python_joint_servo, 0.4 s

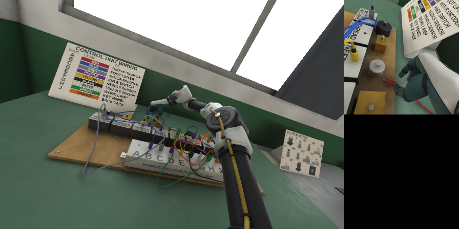R joints -25 128 45 9 68 112, 644 -504 51, -7 19 -98, 92 40 1, 10, tips 15 30 124, 15 66 125, 6 43 74, -10 40 66, -22 39 59. Torso joints 54. Base. Head -52 10. Camera 268 -78 371, 48 -78 -41, -72 -61 33
arm.servo_j([-0.428, 2.239, 0.787, 0.152, 1.191, 1.959])
arm.gripper.move(0.010)
arm.move_thumb(0.015, 0.030, 0.124)
arm.move_index(0.015, 0.066, 0.125)
arm.move_middle(0.006, 0.043, 0.074)
arm.move_ring(-0.010, 0.040, 0.066)
arm.move_little(-0.022, 0.039, 0.059)
torso.move(0.054)
base.move(0.000, 0.000, 0.000)
head.move(-0.914, 0.169)

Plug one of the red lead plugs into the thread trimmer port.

arm.servo_j([-0.418, 2.212, 0.875, 0.166, 1.134, 1.887])
arm.gripper.move(0.007)
arm.move_thumb(0.015, 0.028, 0.125)
arm.move_index(0.015, 0.068, 0.126)
arm.move_little(-0.021, 0.039, 0.060)
